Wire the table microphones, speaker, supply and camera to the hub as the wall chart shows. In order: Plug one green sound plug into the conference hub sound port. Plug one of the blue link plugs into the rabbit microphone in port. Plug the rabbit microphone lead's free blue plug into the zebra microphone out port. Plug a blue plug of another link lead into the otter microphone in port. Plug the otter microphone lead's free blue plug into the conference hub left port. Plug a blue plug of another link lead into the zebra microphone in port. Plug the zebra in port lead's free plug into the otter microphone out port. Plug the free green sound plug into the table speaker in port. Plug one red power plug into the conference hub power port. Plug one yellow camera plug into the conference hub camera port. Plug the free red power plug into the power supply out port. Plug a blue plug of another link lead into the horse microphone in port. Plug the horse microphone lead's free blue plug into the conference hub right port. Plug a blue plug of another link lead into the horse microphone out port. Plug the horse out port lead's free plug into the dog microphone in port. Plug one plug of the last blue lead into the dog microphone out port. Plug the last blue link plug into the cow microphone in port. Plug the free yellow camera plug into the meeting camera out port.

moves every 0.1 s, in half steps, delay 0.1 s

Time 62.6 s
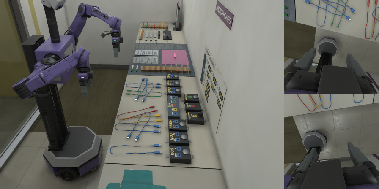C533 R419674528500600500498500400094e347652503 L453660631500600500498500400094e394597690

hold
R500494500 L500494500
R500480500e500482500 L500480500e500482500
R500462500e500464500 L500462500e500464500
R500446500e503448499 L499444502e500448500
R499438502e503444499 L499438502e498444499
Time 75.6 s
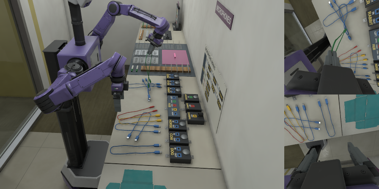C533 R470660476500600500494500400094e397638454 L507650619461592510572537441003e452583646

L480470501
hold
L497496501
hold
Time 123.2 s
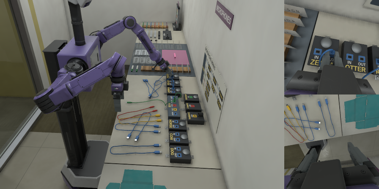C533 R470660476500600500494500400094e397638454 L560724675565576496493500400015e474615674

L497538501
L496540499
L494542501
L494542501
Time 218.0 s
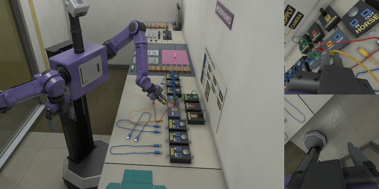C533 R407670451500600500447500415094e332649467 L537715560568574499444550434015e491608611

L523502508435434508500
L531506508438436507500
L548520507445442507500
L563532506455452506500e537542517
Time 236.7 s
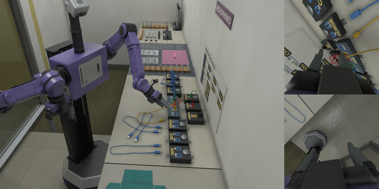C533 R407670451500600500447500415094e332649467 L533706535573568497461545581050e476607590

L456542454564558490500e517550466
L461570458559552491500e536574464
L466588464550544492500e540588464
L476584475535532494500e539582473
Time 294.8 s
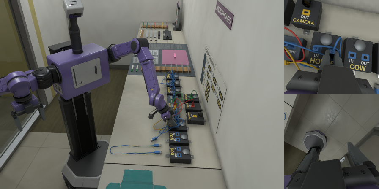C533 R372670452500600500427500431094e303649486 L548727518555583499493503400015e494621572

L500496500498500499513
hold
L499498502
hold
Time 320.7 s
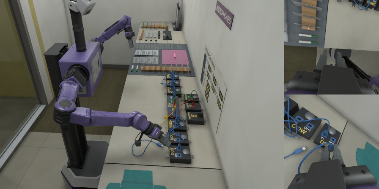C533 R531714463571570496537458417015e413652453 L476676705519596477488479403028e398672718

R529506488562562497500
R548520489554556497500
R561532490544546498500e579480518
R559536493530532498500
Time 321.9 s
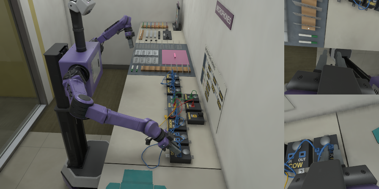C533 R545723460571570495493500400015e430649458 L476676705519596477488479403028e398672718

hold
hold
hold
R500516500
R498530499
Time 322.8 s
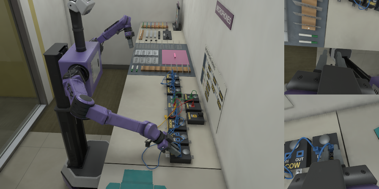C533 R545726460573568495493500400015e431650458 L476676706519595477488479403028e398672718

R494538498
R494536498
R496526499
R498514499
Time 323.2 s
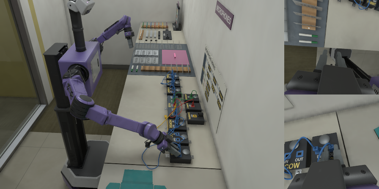C533 R545726460574567494493500400015e431650458 L476676706519595477488479403028e398672718

R500504500
R501498498500500507500
R501496498
hold
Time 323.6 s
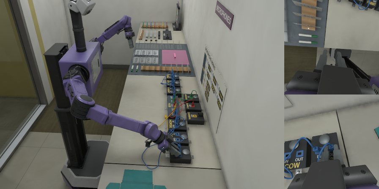C533 R545726460571570495493500400015e431649458 L476676705519596477488479403028e398672718

R500496500
hold
hold
hold
R500496500500500500513
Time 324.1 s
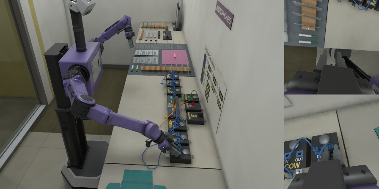C533 R545726460571570495493500400015e431649458 L476676705519596477488479403028e398672718

hold
hold
hold
R494496498
R483484501
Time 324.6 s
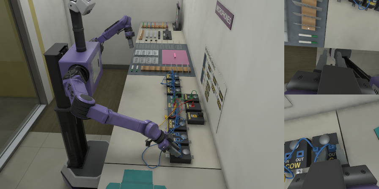C533 R545726460571570495493500400028e431649458 L476676705519596477488479403028e398672718

R465462503
R442434505498498499500
R430414509493492500500
R426404514483480501500
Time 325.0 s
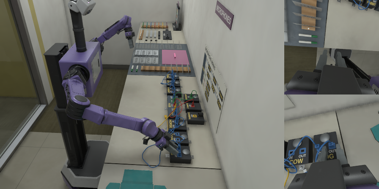C533 R539719460571570495493499400028e419650455 L477676705518596477488479403028e398672718

R439416520468466501500
R456440524456450502500
R474464526447438501522
R487484527440432501500
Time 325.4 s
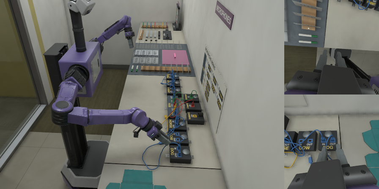C533 R529706464572570496513481403028e407655453 L476676705519596477488479403028e398672718

R493496529438432500500
R496500528436432499500
R496502528437432497500
R497502527437430497500
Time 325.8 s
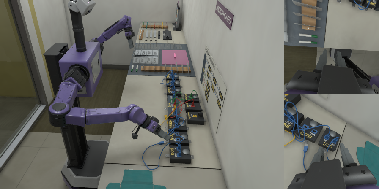C533 R527705468572569500548450428050e406656453 L476676705519596477488479403028e398672718

R499502528437430497500
R499502528436432496500
R497502529437432494500
R496502528437432494500
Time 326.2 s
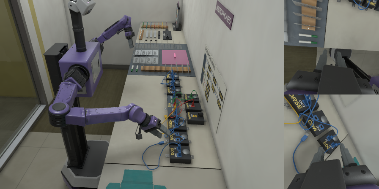C533 R527705473573568504567430473050e406656453 L476676705519596477488479403028e398672718

R496502528436432492500
R497502527436432492500
R497502527436432492500
R497502527434432491500
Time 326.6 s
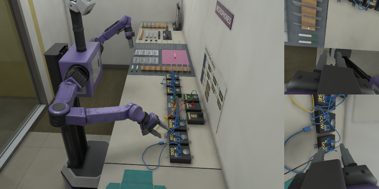C533 R526705477574567507564427526050e405656453 L476676705519596477488479403028e398672718

R496502528436434489500
R496502528436434489500
R496502528437434487500
R497500527435434486500
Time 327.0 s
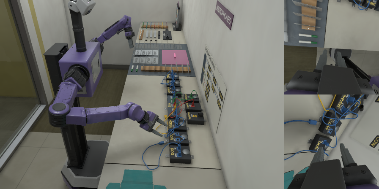C533 R526706482574567511541443571050e406657453 L476676705519596477488479403028e398672718

R497510527435434486500
R497524527435434486500
R497550527438438486500
R498578525445444485500
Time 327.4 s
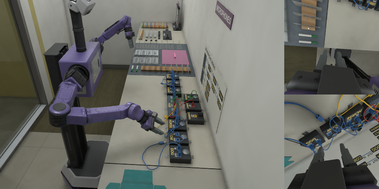C533 R525708487574565514505473596050e407656453 L476676705519596477488479403028e398672718

R497590519456456488500
R498578513469470492500
R498554506483482496500
R498528503
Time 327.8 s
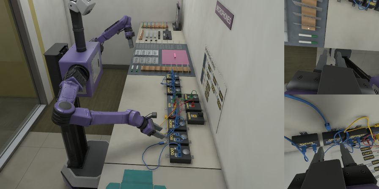C533 R525721490575564516480498598050e412654453 L476676705519596477488479403028e398672718

hold
hold
hold
R502524501500498500484
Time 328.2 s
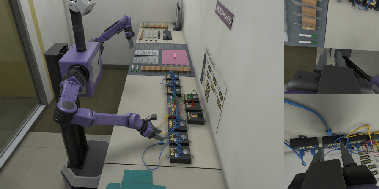C533 R525724490574565517478500598050e412654453 L476676705519596477488479403028e398672718

R502548501
R502562501498498499500
R500560500
R500546500
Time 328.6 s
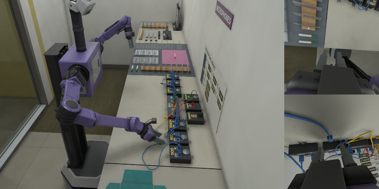C533 R525732490574564518477500597034e417654454 L476676705519596477488479403028e398672718

R498532499
R499518502
hold
hold
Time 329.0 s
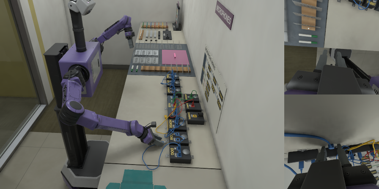C533 R525736490575564518477500597034e419655454 L476676705519596477488479403028e398672718

hold
hold
R500500500500500500466
hold
hold
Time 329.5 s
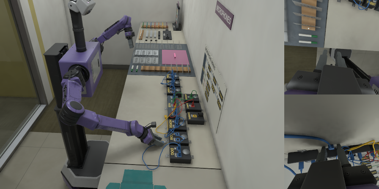C533 R525736490575564518477500597015e419655454 L476676705519596477488479403028e398672718

hold
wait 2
R500486500
R499470497
R501436498
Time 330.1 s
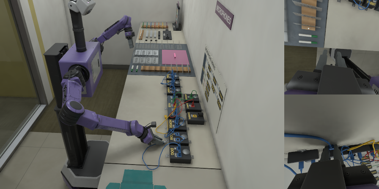C533 R525735490575564517477500597015e418654454 L476676705519596477488479403028e398672718

R501410498
R502386501504502501500
R501378506509506504500
R504390508522518507500
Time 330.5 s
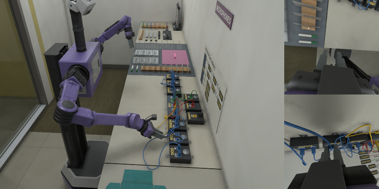C533 R526718490575564517479499598015e410654453 L476676705519596477488479403028e398672718

R509412508533530512500
R514446507545546515500
R519472510554556516500
R521490511560562518500e532478502
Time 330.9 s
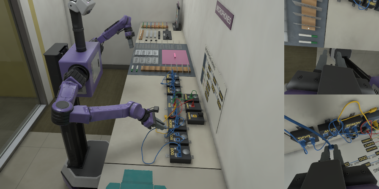C533 R527707491573566516501476597015e410653453 L476676705519596477488479403028e398672718

R522496510563564517500e532480502
R521498509563566517500e533482505
R521498509561566516500e534480506
R519500510561568516500e538482508
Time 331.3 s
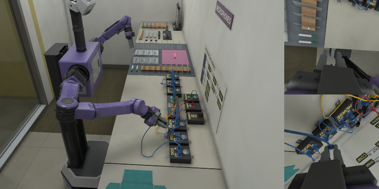C533 R531706493572568512538446575015e416649454 L476676705519596477488479403028e398672718

R521498511561568513500
R522498510561568513500
R522498510561568513500
R521498509562570512500
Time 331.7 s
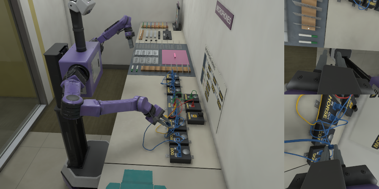C533 R535706494570570509565431533015e422646455 L476676705519596477488479403028e398672718

R521498509560570511500
R519498510560570511500
R521498511560570511500
R521498511559572508500
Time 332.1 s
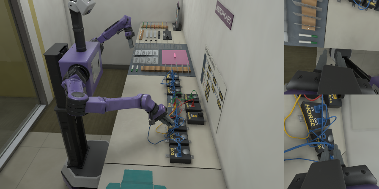C533 R538706496569572505572433481015e427644457 L476676705519596477488479403028e398672718

R521498511559572508500
R521498509558572507500
R521498509558572507500
R521498509556572506500e527494513
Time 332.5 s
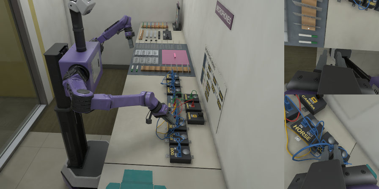C533 R542705498567574502556451434015e433642460 L476676705519596477488479403028e398672718

R521498511557574504500e529496514
R519498510557574504500e529500514
R521500511555572503500
R519512508549566501500
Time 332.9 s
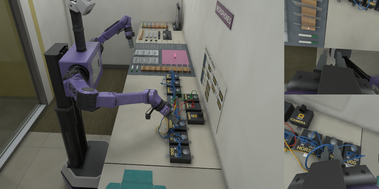C533 R545705499565576498522478405015e438641462 L476676705519596477488479403028e398672718

R516532508543558500500
R511558505532542499500
R506578502519526500500
R502574501510512499500
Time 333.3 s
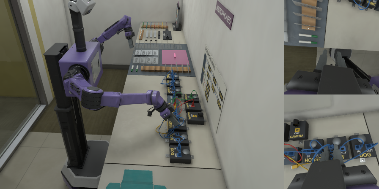C533 R547713500564577496495498400015e443643465 L476676705519596477488479403028e398672718

R500560500
R500534500
hold
hold
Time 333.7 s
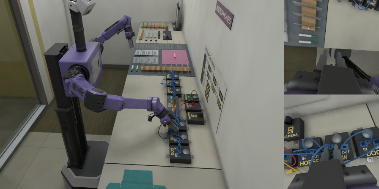C533 R548721500564576496493500400015e445645466 L476676705519596477488479403028e398672718

hold
R499504502499500502500
R497508501498500503500
R497512501
R498514499
